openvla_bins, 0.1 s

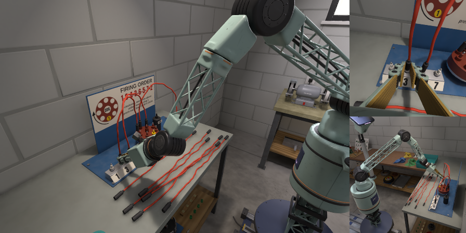R -241 196 859, -66 30 69, 59 -37 72, 15. Base. Camera 661, 2 -88 -47

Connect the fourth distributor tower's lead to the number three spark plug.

128 125 126 128 128 128 0 128 128 128
